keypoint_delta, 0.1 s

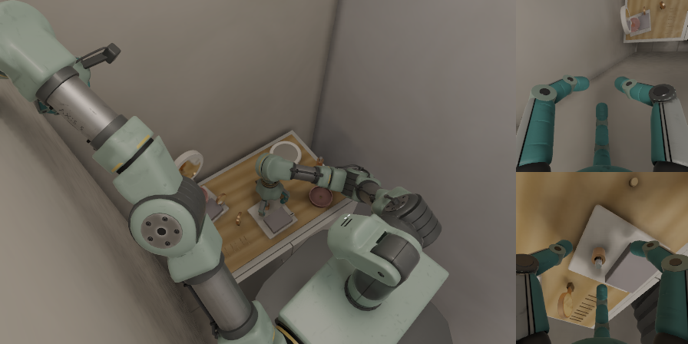R 21 1196 598, -1 100 0, 56 1 -83, 83, tips 0 -51 147, 42 25 147, -43 24 147. L -322 493 452, -13 89 43, 84 34 -43, 40, tips 0 28 147, 24 -14 146, -24 -14 147. Base. Camera 1265, -1 86 52, 100 2 0

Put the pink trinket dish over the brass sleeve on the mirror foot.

R522499505492500514510500487t500494500i508504500m493504500 L500500500504501498497498502i500500500m500500500 B500500500
